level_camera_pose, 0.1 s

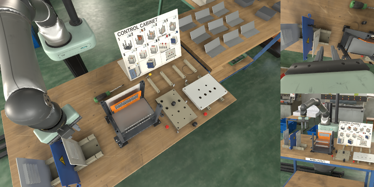R -229 498 114, -1 100 0, 67 1 74, 25. Base. Camera 750, 2 88 47, 100 -2 0
R443624278499600500567501574025 B500500500

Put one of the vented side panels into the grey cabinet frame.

R437627270499600499580501560028
